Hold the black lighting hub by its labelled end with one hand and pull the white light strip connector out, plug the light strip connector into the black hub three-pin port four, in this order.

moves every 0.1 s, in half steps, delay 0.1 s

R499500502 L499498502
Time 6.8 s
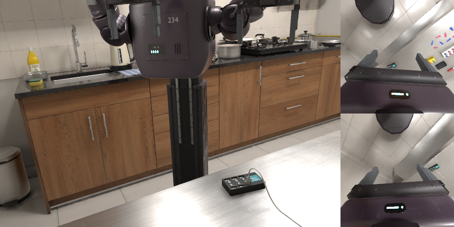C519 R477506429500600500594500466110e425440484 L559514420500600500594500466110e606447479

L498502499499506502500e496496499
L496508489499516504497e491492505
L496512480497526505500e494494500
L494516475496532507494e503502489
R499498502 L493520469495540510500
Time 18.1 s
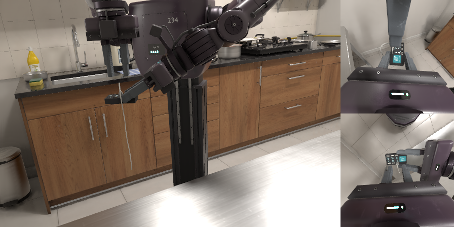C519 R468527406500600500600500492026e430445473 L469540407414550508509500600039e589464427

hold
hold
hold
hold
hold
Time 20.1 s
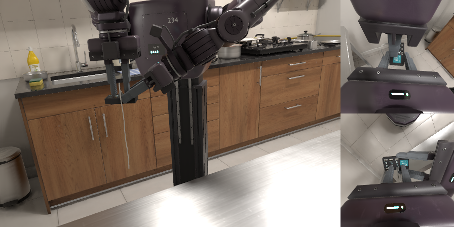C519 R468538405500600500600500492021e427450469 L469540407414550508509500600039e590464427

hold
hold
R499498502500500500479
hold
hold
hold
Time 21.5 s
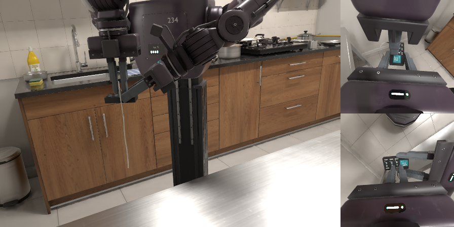C519 R468536405500600500600500492010e428450470 L469540407413550508509500600039e590464427

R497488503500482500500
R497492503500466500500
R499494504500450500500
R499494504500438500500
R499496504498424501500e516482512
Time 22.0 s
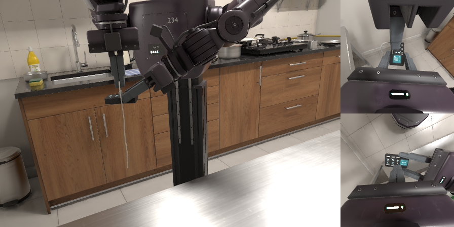C519 R468533405500600500599500516000e429448471 L469540407414550508509500600039e590464427

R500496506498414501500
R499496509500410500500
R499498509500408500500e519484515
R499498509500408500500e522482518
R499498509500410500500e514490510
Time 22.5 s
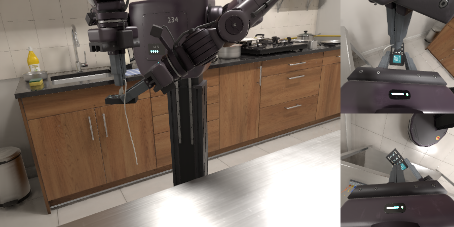C519 R468532406500600500556500583000e433442476 L469540407414550508509500600039e589464427

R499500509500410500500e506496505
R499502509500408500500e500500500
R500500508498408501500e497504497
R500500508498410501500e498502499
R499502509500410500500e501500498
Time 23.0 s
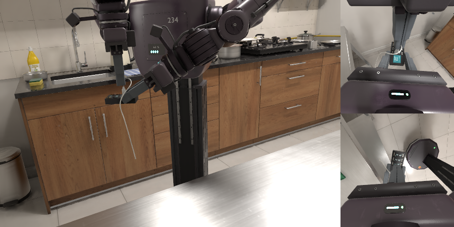C519 R468532408500600499473500596000e434440479 L469540407414550508509500600039e590464427

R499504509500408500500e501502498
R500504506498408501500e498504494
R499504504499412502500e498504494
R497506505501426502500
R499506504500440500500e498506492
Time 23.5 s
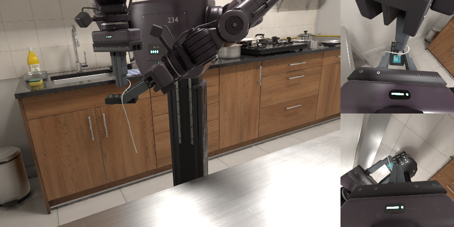C519 R468534409499600499409500542000e434440479 L469540407414550508509500600039e590464427

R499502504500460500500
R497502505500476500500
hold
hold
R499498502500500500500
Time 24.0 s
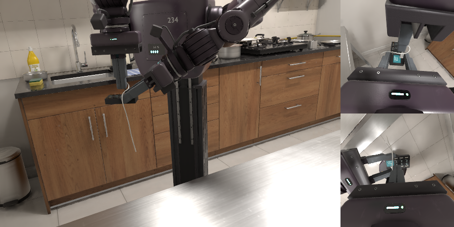C519 R468535409499600499400499508000e434440479 L469540407414550508509500600039e590464427

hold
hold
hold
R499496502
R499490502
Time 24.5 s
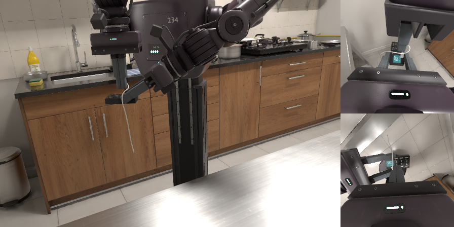C519 R468535409499600499400499508000e434440479 L469540407414550508509500600039e590464427

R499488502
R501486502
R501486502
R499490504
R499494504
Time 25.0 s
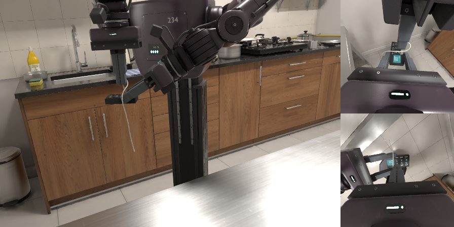C519 R468532409499600499400499508000e434440480 L469540407414550508509500600039e590464427

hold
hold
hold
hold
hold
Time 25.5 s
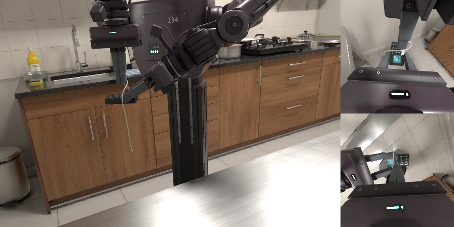C519 R468531409499600499400499508000e434439480 L469540407414550508509500600039e590464427

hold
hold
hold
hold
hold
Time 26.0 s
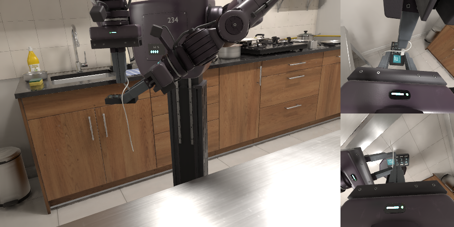C519 R468531409499600499400499508000e434439480 L469540407414550508509500600039e590464427

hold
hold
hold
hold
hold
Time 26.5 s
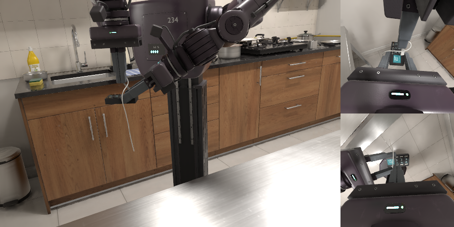C519 R468531409499600499400499508000e434439480 L469540407414550508509500600039e590464427

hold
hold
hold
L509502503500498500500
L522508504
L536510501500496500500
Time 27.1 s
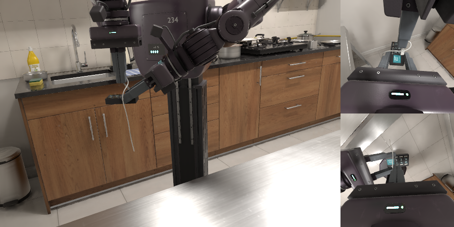C519 R468531409499600499400499508000e434439480 L470540407414550507508500600039e590464428

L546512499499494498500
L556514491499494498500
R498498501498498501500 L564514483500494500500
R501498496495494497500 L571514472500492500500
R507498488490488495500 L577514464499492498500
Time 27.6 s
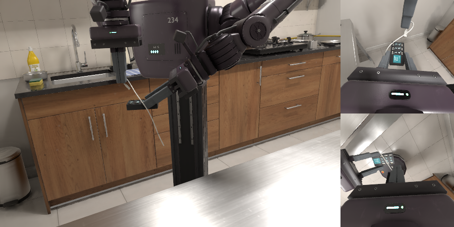C519 R468531409499600499400499508000e434439480 L484544405414550503503500600039e602468434

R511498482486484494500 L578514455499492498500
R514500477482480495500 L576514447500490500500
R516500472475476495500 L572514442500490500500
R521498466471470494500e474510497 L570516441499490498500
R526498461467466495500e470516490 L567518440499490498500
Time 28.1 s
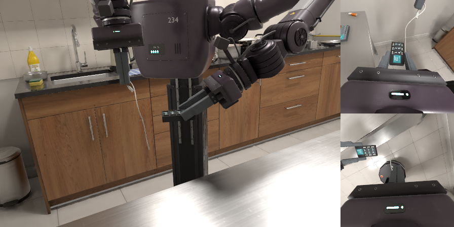C519 R472531403505599484401504491000e431440481 L505549391414550495494500600039e613475444

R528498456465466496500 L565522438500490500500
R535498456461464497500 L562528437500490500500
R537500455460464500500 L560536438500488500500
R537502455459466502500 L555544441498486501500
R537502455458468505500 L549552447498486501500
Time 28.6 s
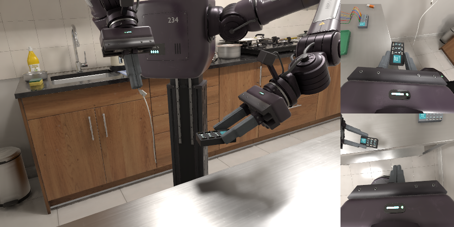C519 R481531390518588456409497458000e426443479 L523556374415551487485499599039e615480444

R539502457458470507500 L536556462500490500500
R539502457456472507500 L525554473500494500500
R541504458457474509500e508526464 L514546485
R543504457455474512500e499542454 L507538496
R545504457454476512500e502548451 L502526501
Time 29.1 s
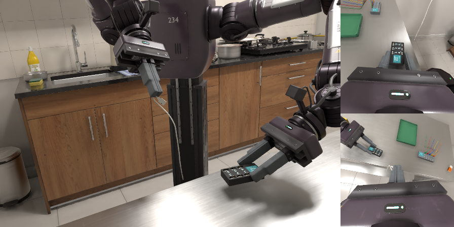C519 R492533377528567431426470440000e428447473 L533571363416550480477500597039e612488437

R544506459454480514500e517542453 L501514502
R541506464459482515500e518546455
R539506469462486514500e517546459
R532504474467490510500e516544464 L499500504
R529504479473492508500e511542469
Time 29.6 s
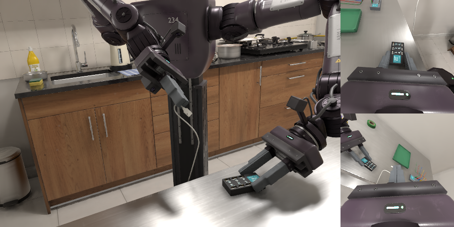C519 R504535366536540416443438446000e431458461 L533575363416550480477500597039e611489435

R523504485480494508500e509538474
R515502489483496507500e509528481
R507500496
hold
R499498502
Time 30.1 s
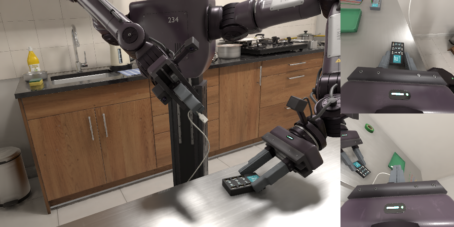C519 R510536361538528411450426456000e433466456 L533575363416550480477500597039e611489435

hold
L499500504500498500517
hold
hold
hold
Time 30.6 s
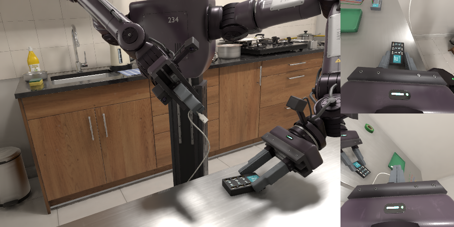C519 R510536361538528412450426456000e433466456 L533575362416550479476500597039e611489435

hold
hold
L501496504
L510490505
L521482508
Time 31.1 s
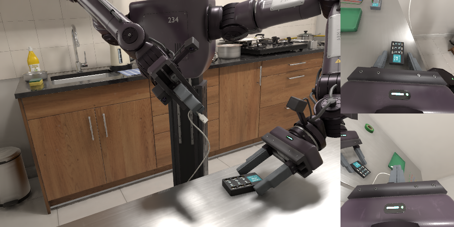C519 R510536361538528412450426456000e433466456 L533576363416550479476500597056e612489435

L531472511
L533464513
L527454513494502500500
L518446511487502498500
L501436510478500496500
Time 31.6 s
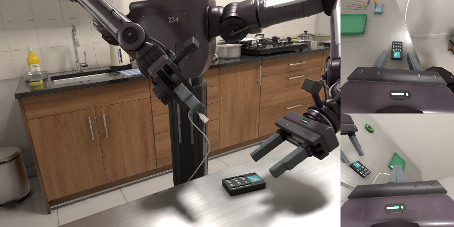C519 R510536361538528412450426456000e433466456 L541567365416549478476503597056e617487444

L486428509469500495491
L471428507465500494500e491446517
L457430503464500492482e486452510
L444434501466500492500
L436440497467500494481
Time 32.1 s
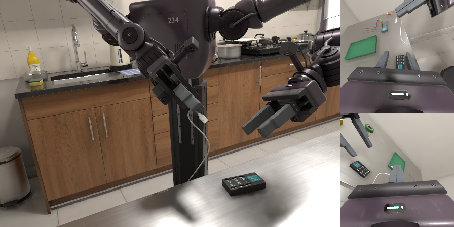C519 R510536361538528412450426456000e433466456 L534548365419546463477533592041e617474451

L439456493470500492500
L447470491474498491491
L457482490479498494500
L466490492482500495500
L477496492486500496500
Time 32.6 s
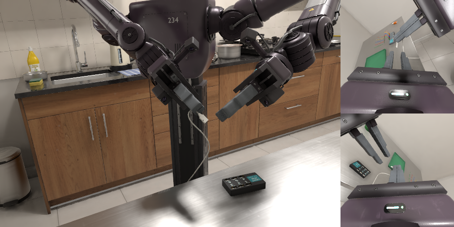C519 R510536361538528412450426456000e433466456 L520540362422541452480556580020e614472449

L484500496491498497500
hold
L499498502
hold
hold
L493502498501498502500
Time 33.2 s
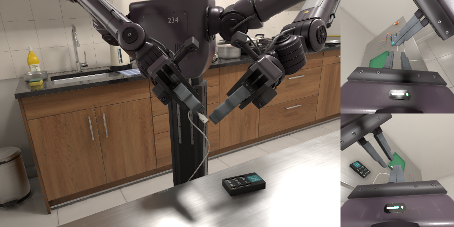C519 R510536361538528412450426456000e433466456 L517540361423540449480561577020e613472446

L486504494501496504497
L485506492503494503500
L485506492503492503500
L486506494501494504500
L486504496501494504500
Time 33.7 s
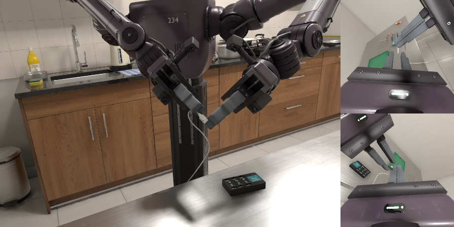C519 R510536361538528412450426456000e433466456 L514542359425539447475559577020e612474442

L491502499502496501500
L494500500
hold
hold
L501498504500498500483
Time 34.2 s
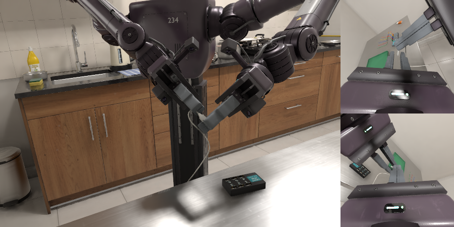C519 R510536361538528412450426456000e433466456 L512543357426538445472557577017e610475440

hold
L499498502
hold
hold
hold
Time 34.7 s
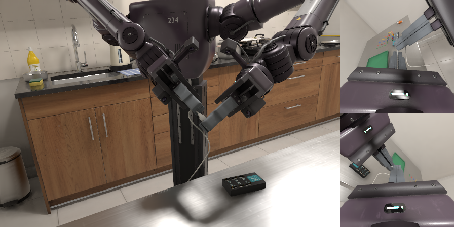C519 R510536361538528412450426456000e433466456 L512543357426538445472557577003e610475440

R499498504500500500520
hold
hold
hold
hold
hold
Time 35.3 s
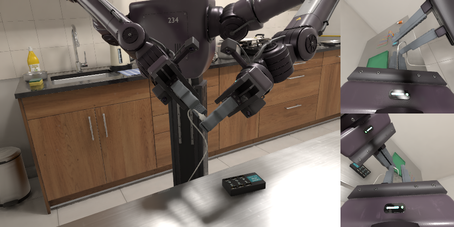C519 R510536361538528412450426456020e433466456 L512543357426538445472557577003e610475440

R499498502499500498500
R497496503506498492500
R497496503517496486500
R496496501526496482503
R496496501533498477504
R497496503540500473500
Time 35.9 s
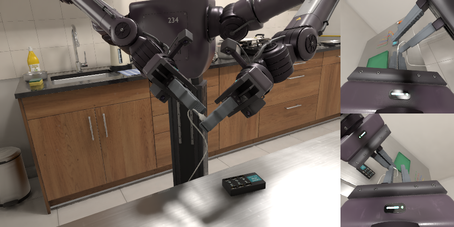C519 R510536361543536417443439444020e429467457 L512543357426538445472557577003e610475440

R496496501545500469506
R496498501548502471500
R496498501550504472500e493514496
R499498502551504476500
R500498500552506478500
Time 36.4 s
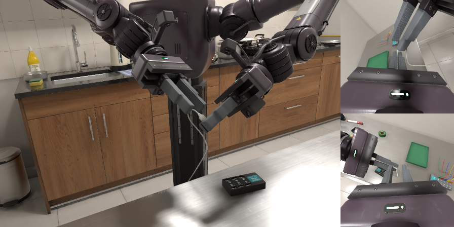C519 R509535361554556437431486429026e422470457 L512543357426538445472557577003e610475440

R500500500552508480500
R500502500551510482500
R500502500544510487500
R501502502537508491500
R501500502527506494500
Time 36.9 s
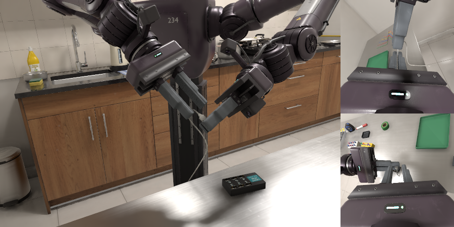C519 R509536360560570462427529439026e426475453 L512543357426538445472557577003e610475440

R501498502518504497500
R499498502508502500500
hold
R499498504500500500500
R499498504
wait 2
